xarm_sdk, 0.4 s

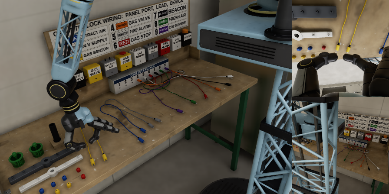R 476 536 92, -10 -7 -99, -16 -98 9, 14, tips 0 -20 158, 30 124 157, 0 17 160, -30 125 157. Base. Camera -261 834 757, 65 -55 -53, -69 -72 -9
arm.set_servo_cartesian([476.4, 535.8, 91.7, 175.0, 4.8, -9.4])
arm.set_gripper_position(76)
arm.move_thumb(0.0, -19.7, 157.8)
arm.move_index(30.3, 124.4, 157.1)
arm.move_middle(0.0, 17.2, 160.2)
arm.move_ring(-30.3, 124.8, 156.9)
base.move(0.0, 0.0, 0.0)

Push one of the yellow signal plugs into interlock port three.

arm.set_servo_cartesian([473.8, 537.0, 87.7, 175.7, 4.9, -14.4])
arm.move_thumb(0.0, -20.3, 157.8)
arm.move_middle(0.0, 17.0, 160.4)
arm.move_ring(-30.3, 124.4, 156.4)
